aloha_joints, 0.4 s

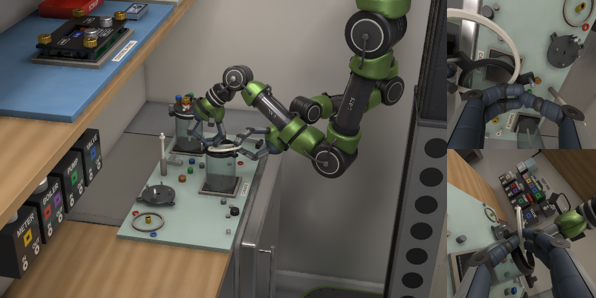R joints -47 -20 118 5 -45 25, 426 111 172, 84 54 0, 22 -35 91, 1, tips 0 -10 145, 12 8 146, -12 9 147. L joints -20 5 118 -23 -83 -153, 530 109 161, 10 2 -99, 97 21 10, 0, tips 0 5 129, 12 -5 130, -12 -5 130. Torso joints 699. Base. Camera 124 1795 1117, 18 -85 -49, -98 -21 0
[-0.352, 0.095, 2.053, -0.395, -1.442, -2.673, 0.00, 0.000, 0.005, 0.129, 0.012, -0.005, 0.130, -0.012, -0.005, 0.130, -0.829, -0.341, 2.058, 0.082, -0.777, 0.436, 0.01, 0.000, -0.010, 0.145, 0.012, 0.008, 0.146, -0.012, 0.009, 0.147, 0.699, 0.000, 0.000, 0.000]

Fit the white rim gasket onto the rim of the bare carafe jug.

[-0.346, 0.134, 2.101, -0.388, -1.519, -2.711, 0.98, 0.000, 0.073, 0.146, 0.012, -0.074, 0.146, -0.012, -0.072, 0.147, -0.829, -0.341, 2.059, 0.083, -0.778, 0.436, 0.00, 0.000, -0.003, 0.142, 0.012, 0.003, 0.144, -0.012, 0.002, 0.144, 0.699, 0.000, 0.000, 0.000]
